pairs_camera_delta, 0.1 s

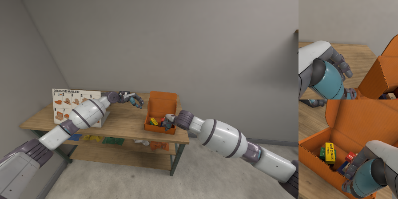R 128 213 754, -16 79 59, -2 -60 80, 0, tips 23 49 153, 29 71 155, 6 67 153. L -69 46 841, 72 63 30, -19 59 -79, 28, tips 21 -34 153, 30 -82 155, 6 -83 154. Base. Head 5 37. Camera 1534, 0 -80 -60

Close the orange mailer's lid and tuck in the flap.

R: position x=-1 y=-3 z=-4 rotation rx=+0.0 ry=+1.2 rz=+0.9 thumb thumb_x=+0 thumb_y=+1 thumb_z=+0 index index_x=+0 index_y=+1 index_z=+0 middle middle_x=+0 middle_y=+0 middle_z=+0 | L: position x=-15 y=-15 z=-17 rotation rx=+1.5 ry=-5.3 rz=+7.9 grip=+1 thumb thumb_x=+0 thumb_y=+0 thumb_z=+0 index index_x=+0 index_y=+0 index_z=+0 middle middle_x=+0 middle_y=+0 middle_z=+0 | base forward=+0 left=+0 turn_left=+0.0
